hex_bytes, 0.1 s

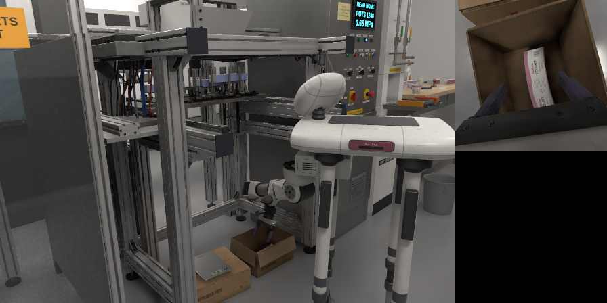R 171 1022 1804, -35 90 -27, -60 0 80, 100. Camera 1189, -1 26 97, 100 3 0

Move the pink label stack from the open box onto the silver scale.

7D07FE862800800800174
